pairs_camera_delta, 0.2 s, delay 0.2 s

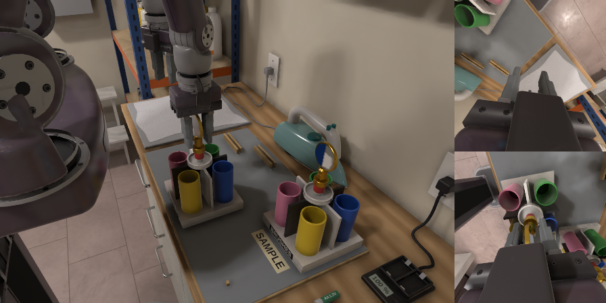R -64 -28 679, 0 82 57, 90 -24 36, 34. L -157 -195 804, 0 82 57, -84 -31 44, 36. Base. Camera 1439, -1 -82 -58

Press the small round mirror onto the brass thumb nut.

R: position x=+0 y=-24 z=-16 | L: position x=+0 y=+0 z=+0 | base forward=+0 left=+0 turn_left=+0.0
